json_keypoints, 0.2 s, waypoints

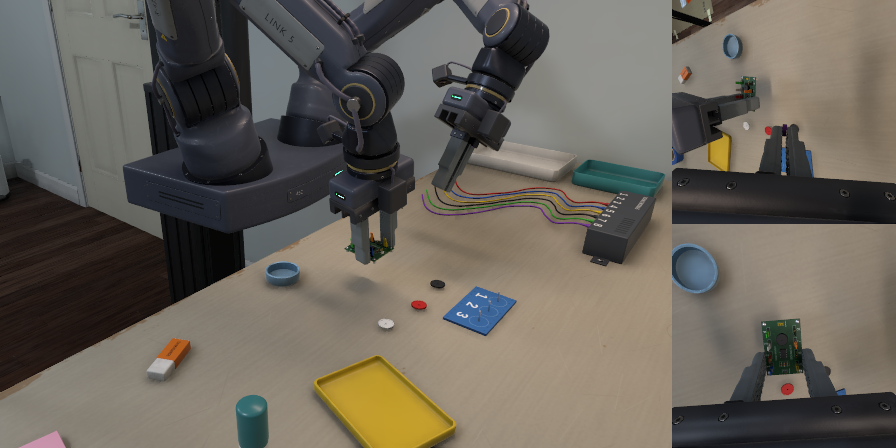R 435 -266 67, -2 19 -98, 28 94 18, 39. L 484 -154 137, -21 -45 -87, 30 82 -49, 4. Camera 740 -876 406, -47 78 -41, 85 52 1
{"right": {"points": [437.1, -289.4, 184.7, 427.0, -294.1, 61.7, 443.3, -238.6, 72.3]}, "left": {"points": [509.0, -100.4, 241.2, 487.2, -143.8, 130.8, 479.8, -163.7, 142.8]}}

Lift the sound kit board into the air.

{"right": {"points": [432.0, -307.1, 191.3, 430.6, -291.5, 71.9, 432.8, -272.0, 76.1]}, "left": {"points": [501.0, -117.2, 245.2, 479.8, -170.0, 139.0, 470.8, -184.7, 150.1]}}
